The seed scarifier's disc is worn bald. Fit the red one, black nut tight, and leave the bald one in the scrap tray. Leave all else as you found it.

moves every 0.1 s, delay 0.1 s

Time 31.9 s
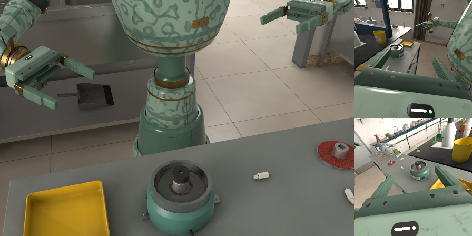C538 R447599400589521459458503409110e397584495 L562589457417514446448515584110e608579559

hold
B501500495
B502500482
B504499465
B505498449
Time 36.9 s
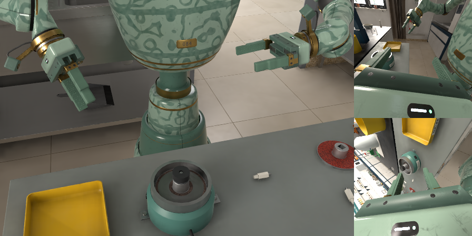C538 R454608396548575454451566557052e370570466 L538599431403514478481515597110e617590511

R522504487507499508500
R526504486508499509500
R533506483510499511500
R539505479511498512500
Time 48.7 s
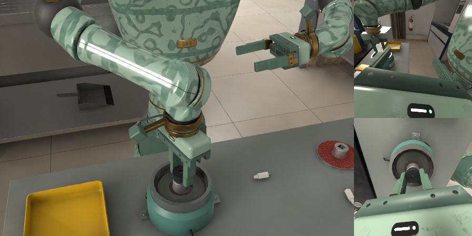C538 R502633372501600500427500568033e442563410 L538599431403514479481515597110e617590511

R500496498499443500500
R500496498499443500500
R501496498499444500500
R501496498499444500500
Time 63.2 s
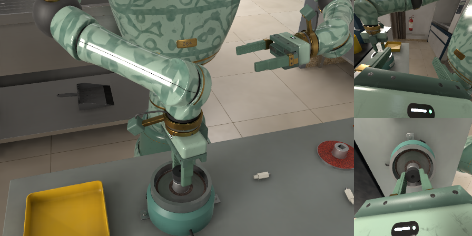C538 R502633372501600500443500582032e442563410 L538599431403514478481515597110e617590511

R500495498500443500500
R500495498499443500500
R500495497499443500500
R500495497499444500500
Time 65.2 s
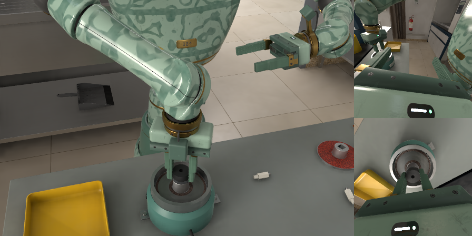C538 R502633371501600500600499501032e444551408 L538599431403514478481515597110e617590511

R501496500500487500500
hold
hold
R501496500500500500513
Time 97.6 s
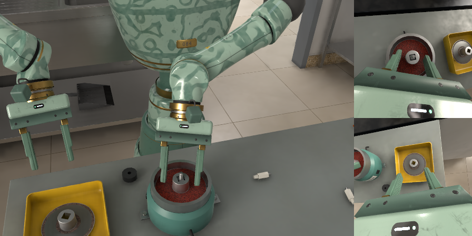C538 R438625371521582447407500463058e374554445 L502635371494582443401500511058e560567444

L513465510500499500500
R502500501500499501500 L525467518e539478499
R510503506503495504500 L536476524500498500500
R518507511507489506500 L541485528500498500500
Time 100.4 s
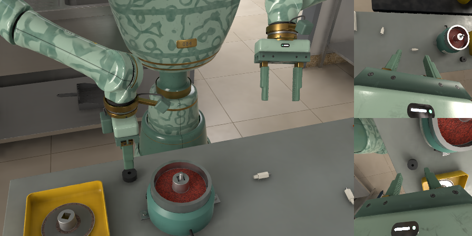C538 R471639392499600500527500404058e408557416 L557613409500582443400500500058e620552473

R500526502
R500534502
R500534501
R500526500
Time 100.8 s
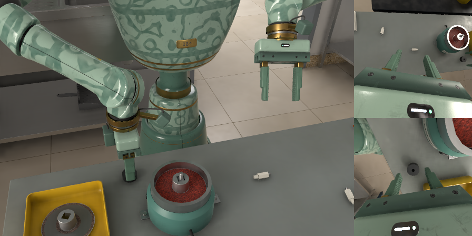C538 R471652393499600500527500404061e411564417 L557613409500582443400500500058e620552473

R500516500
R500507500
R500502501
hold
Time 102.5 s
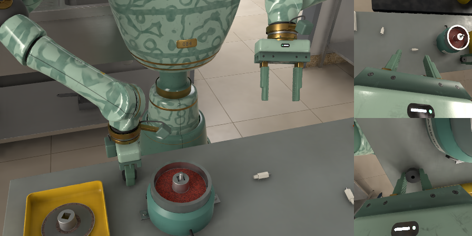C538 R471655393499600500527500404032e411565417 L557613409500582443400500500058e620552473

R500455500
R503448498
R508446495501500500500
R517452488
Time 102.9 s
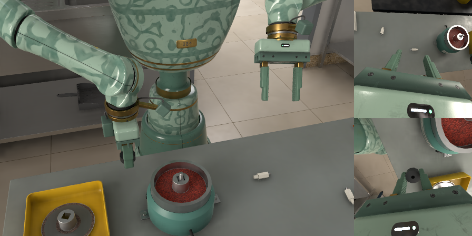C538 R472636392500600499527499404032e408554415 L557613409500582443400500500058e620552473

R529464479
R539478472
R545490469
R545499469
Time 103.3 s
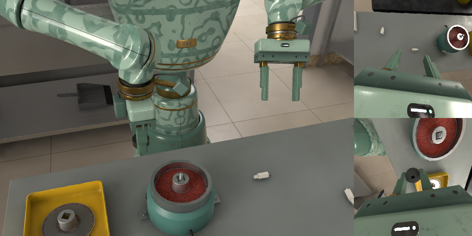C538 R485623383499600501527501404032e423550409 L557613409500582443400500500058e620552473

R542505471
R533510476
R520513486
R508512494
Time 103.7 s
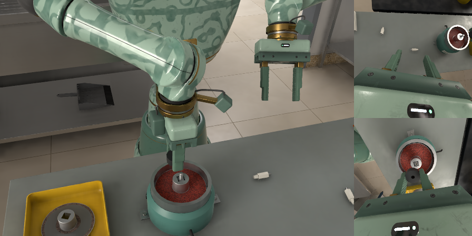C538 R501625372499600501527501404032e442553408 L557613409500582443400500500058e620552473

R502507499
R499502500
hold
R500500500
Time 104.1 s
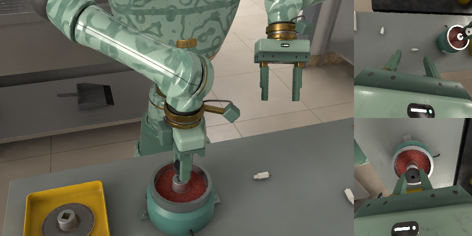C538 R502628371500600500527500404032e443554408 L557613409500582443400500500058e620552473

R500500500
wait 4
R499499501
hold
hold
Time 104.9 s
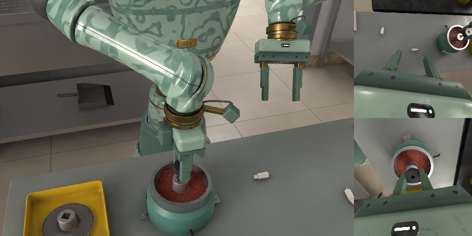C538 R502628371500600500527500404032e442554408 L557613409500582443400500500058e620552473

hold
R499500502
R497501503
hold
hold
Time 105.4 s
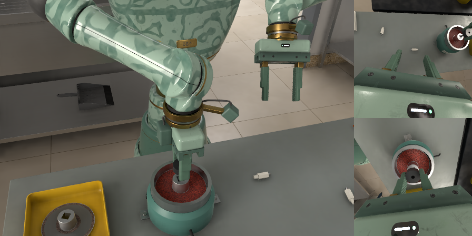C538 R501629372500600500527500404032e441554408 L557613409500582443400500500058e620552473

hold
R500500501
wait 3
R500500500
R500502500
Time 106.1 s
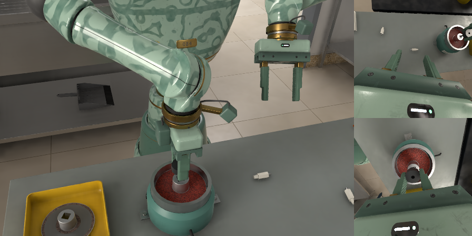C538 R501629372500600500527500404032e441554408 L557613409500582443400500500058e620552473

R500504500
R500505500
hold
hold
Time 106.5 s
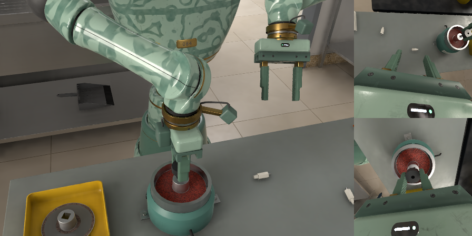C538 R501629372500600500527500404032e442555408 L557613410500582442400500500058e620552473

hold
R500501500
R500499500
R500498500
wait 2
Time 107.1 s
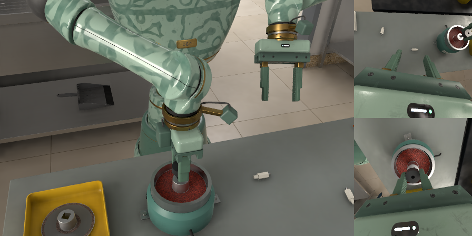C538 R501629372500600500527500404032e442555408 L557613409500582443400500500058e620552473

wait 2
R500499501
hold
R500501501
R500504500
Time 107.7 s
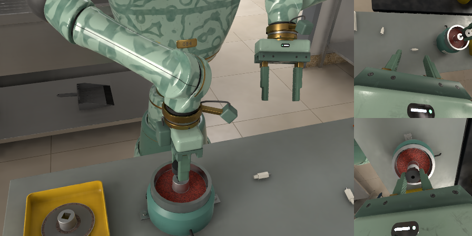C538 R501629372500600500527500404032e442555408 L557613409500582443400500500058e620552473

hold
R499502501
hold
hold
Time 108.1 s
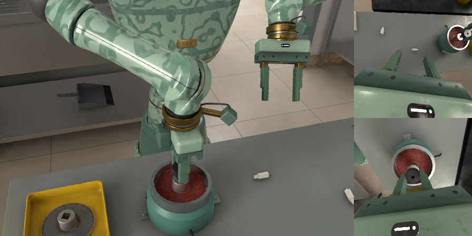C538 R501630372500600500527500404032e442555408 L557613409500582443400500500058e620552473

R499502501
R499505501
R499507501
R499506501500501500500
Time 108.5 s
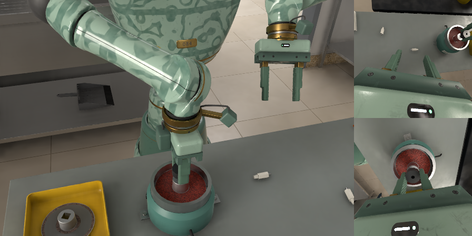C538 R501632372500600500527500404032e442556409 L557613409500582443400500500058e620552473

R499504501500507500500
R499502501500517500500
R499502501500533500500
R499502501500546500500
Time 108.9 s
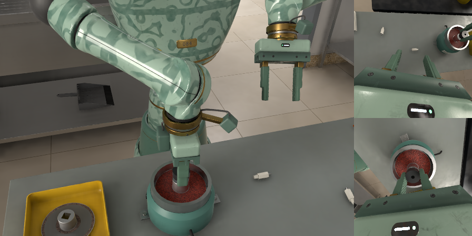C538 R501632372500600500502500400032e442557409 L557613409500582443400500500058e620552473

R499502501500553500500
R499501501499555500500
R498501501499555501500
R498501501499555501500
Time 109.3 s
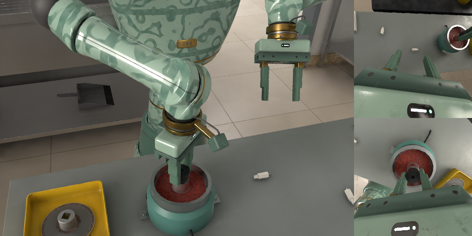C538 R501632372500600500432500427032e442560410 L557613409500582443400500500058e620552473

R498501501499555501500
R498501500499555501500
R498501500499554501500e499512504
R498501500499555501500
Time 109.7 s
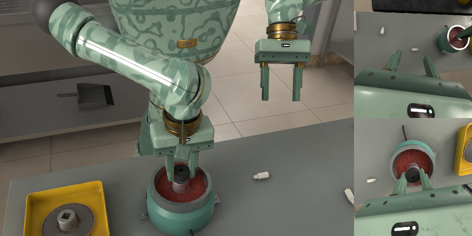C538 R501632372501600501400501496032e441563411 L557613409500582443400500500058e620552473

R498501500499556501500
R498501500499555501500
R497501500499555502500
R497501500499555502500
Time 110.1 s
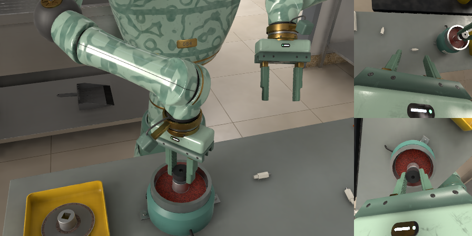C538 R502633372501600500427500568032e441567412 L557613409500582443400500500058e620552473

R497501501499555502500e501504502
R497501501500555502500
R497501501500555501500e501500500
R497501501500555501500
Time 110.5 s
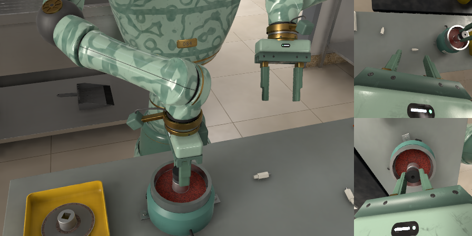C538 R502633372501600500497500600032e441569413 L557613409500582443400500500058e620551473

R497501501500555502500
R497501502500551501500
R497501502500533501500
hold
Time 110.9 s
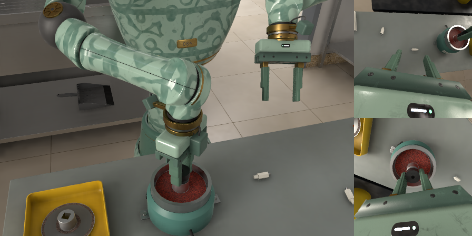C538 R502633372501600500559500581032e442571414 L557613409500582443400500500058e620551473

R497501502500503501500
hold
hold
R497501502500500501514
hold
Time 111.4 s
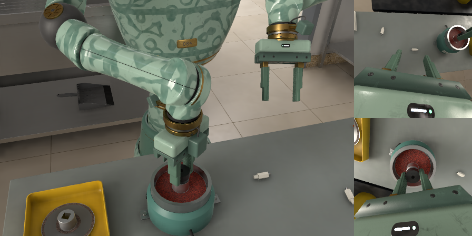C538 R502633372501600500561500579033e442571414 L557613409500582443400500500058e620551473

R498500501500500501500
hold
R501499500500499500500
R502498499500493500500
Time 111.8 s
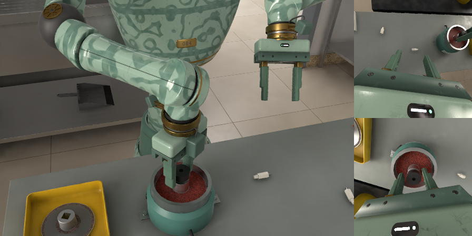C538 R501633372499600500561500579046e442571414 L557613409500582443400500500058e620551473

R503497499500484499500
R503498499500467499500
R501499500500452500500
R500499500500445500500
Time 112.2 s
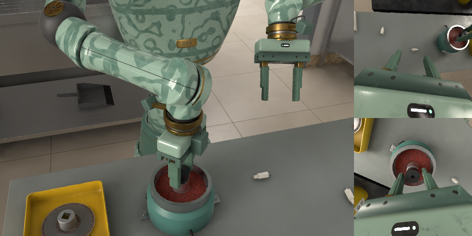C538 R502633371500600500531500595046e442569413 L557613409500582443400500500058e620551473

R499499500500443500500
R499500500500443500500
R500499500500444500500
R500499500500444500500
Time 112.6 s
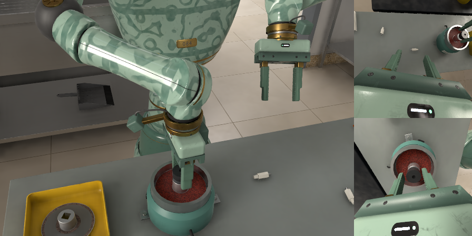C538 R502633371500600500451500587046e442565411 L557613409500582443400500500058e620551473

R500499501500443500500
R500500501500444500500
R499500500500444500500
R499499500500443500500
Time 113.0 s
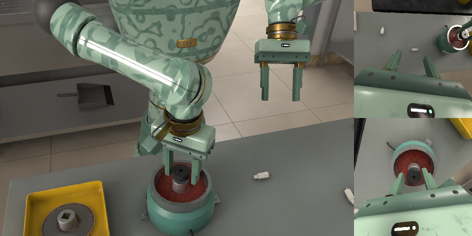C538 R502633371501600500403501523046e442561410 L557613409500582443400500500058e620551473

R500499500500443500500
R500499500500444500500
R500499500500444500500
R500499501500443500500
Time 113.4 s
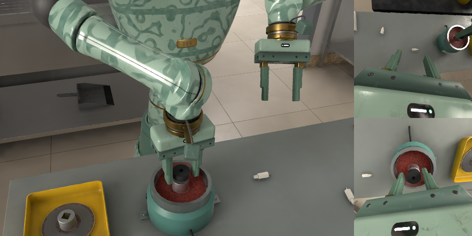C538 R502632371501600500417500444046e443558409 L557613409500582443400500500058e620551473

R500499501500443500500
R500500501500444500500
R500500500500443500500
R500500500500443500500
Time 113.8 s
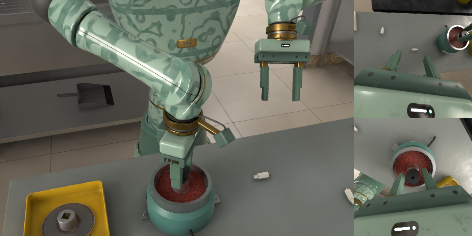C538 R502632371501600500484500401046e443555409 L557613409500582443400500500058e620551473

R500499500500443501500
R500499500500444500500
R500499501501444500500e501498500
R499500501500443500500
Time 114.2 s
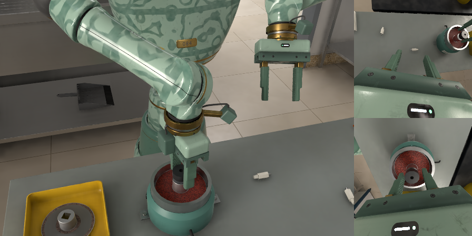C538 R502632371500600500562500422046e444553408 L557613409500582443400500500058e620551473

R500499500500444500500
R500499500500444500500
R500499500500447500500
R499500501500466500500
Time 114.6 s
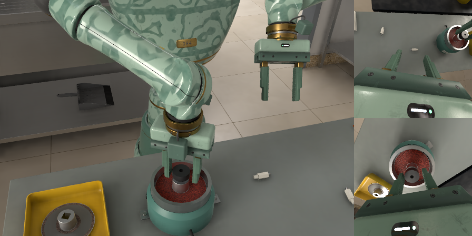C538 R502632371501600500600499492046e445551408 L557613409500582443400500500058e620551473

hold
hold
R500499500500500500460
R500499500500500500460
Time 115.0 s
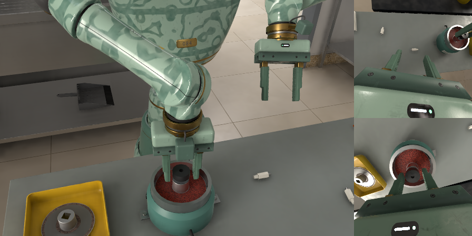C538 R502632371501600500599499513046e445551408 L557613409500582443400500500058e620551473

R500499500500500500460
R501499501500500500490
R501500501500502500490
R501500501500508500490
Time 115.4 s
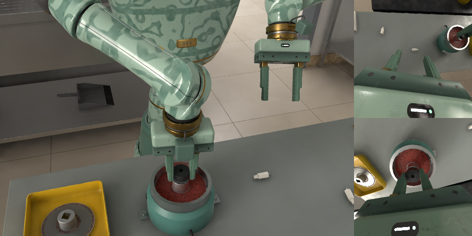C538 R502632371501600500599499512032e445551408 L557613409500582443400500500058e620551473

R501500501500516500500
R501501501500533500500
R501501501500548500500
R501501501500555500500
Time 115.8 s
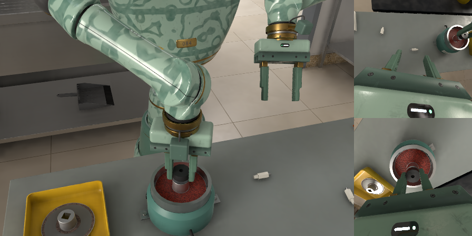C538 R501632371500600500595500469032e444552408 L557613409500582443400500500058e620551473

R502501501500558500500
R502501500500558500500
R502500500500557500500
R503500500500557500500
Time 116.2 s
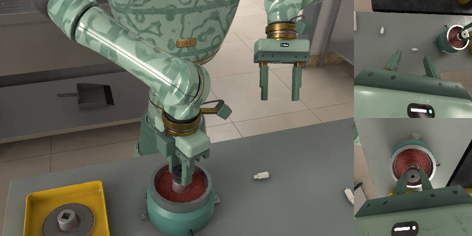C538 R501632372500600500541500409032e444553408 L557613410500582442400500500058e620551473

R503500500500557500500e499509501
R503500499500557500500
R503500499500557500500
R503500498499558500500
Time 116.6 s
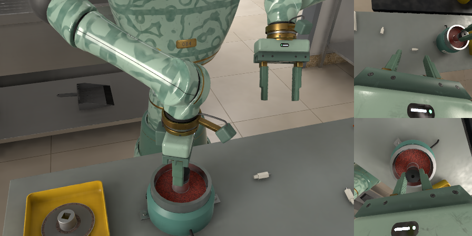C538 R501632372500600500461500408032e443556409 L557613410500582442400500500058e620552473

R503500498499557500500
R503500498499557500500
R503500497499557500500
R502500497499557500500
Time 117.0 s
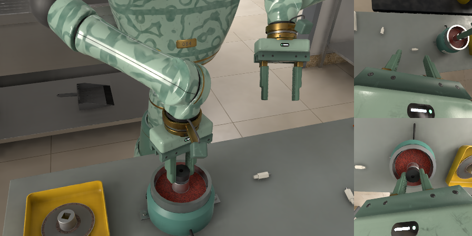C538 R501632372500600501406500466032e442559409 L557613410500582442400500500058e620552473

R502500497499557500500
R502500497499557500500
R501500497499557500500
R501500497499557500500
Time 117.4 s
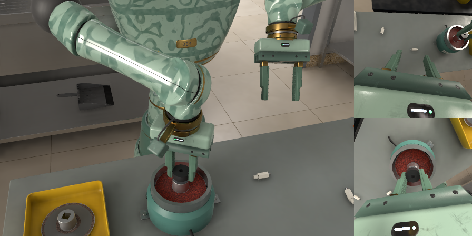C538 R502633372501600501411500546032e442562410 L557613410500582442400500500058e620552473

R501500497499558501500
R500500497499557501500e502511504
R500500498499558501500
R500500498499558501500
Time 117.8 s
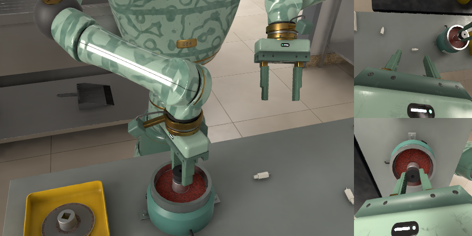C538 R502633372501600500473500596032e442566411 L557613409500582442400500500058e620552473

R500500498499558501500
R500500499500557501500
R500500499500553500500
R500500500500535501500
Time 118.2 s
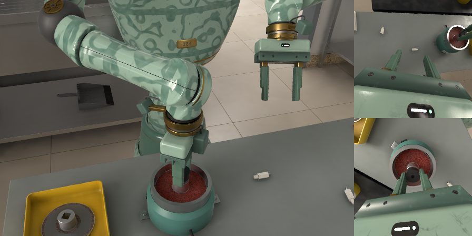C538 R502633371501600500552500586032e442570413 L557613409500582443400500500058e620552473

R500500500500513501500
hold
hold
R500500500500500500514
hold
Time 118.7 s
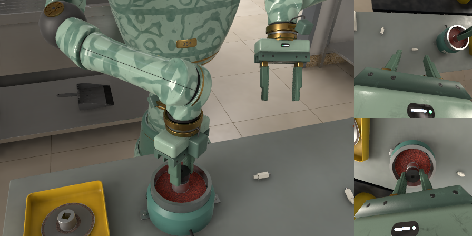C538 R502633371501600500561500579032e442571413 L557613409500582443400500500058e620552473

hold
hold
R499499501500496501500
R499499501500489500500
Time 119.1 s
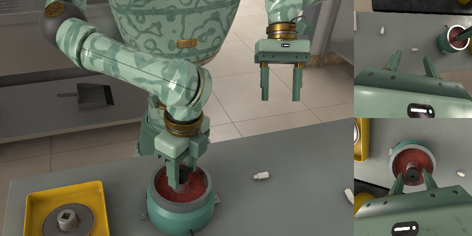C538 R502633371501600500561500579046e443570413 L557613409500582443400500500058e620552473

R500500500500476500500
R500500500500459500500
R500499500500448500500
R500499501500444500500
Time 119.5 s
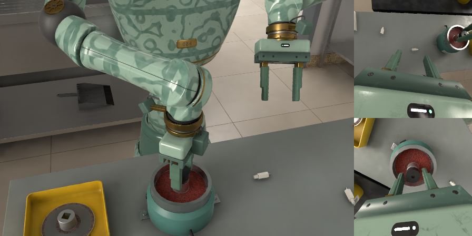C538 R502633371500600500521500598046e442568412 L557613409500582443400500500058e620552473

R500499501500443500500
R500500500500444500500
R500499500500444500500
R500499500500443500500
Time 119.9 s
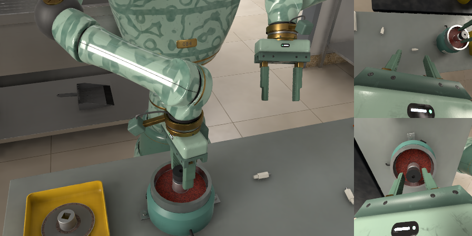C538 R502633371500600500442500582046e442564411 L557613409500582443400500500058e620552473

R499499500500443500500
R499500501500443500500
R500499501500444500500
R500499500500444500500
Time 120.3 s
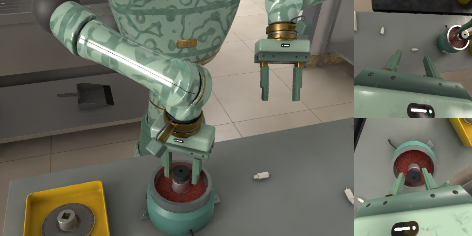C538 R502633371500600500401500513046e442560410 L557613409500582443400500500058e620552473

R500499500500444500500
R500500501501444500500
R500500500500443500500
R500499500500444500500
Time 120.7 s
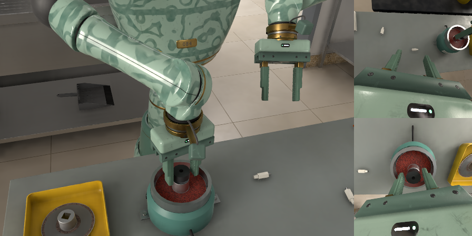C538 R502633371500600500423500436046e443557409 L557613409500582443400500500058e620552473

R500499501500444500500
R500499501500443500500e501497499
R500500500500443500500
R499500500500443500500
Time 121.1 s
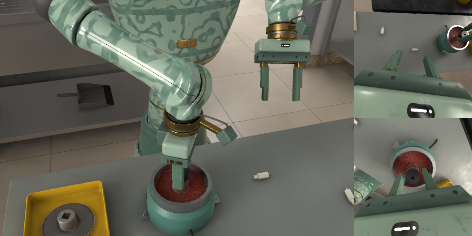C538 R502633371500600500495500400046e443555409 L557613409500582443400500500058e620552473

R500499500500443500500
R500499501500443500500
R500499501500444500500
R499500500500443500500
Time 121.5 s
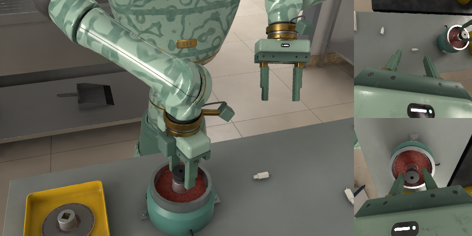C538 R502633371501600500570499429046e444553408 L557613409500582443400500500058e620552473

R500499500500443500500
R500499500500444501500
R500499501500456501500
R500500501500478500500
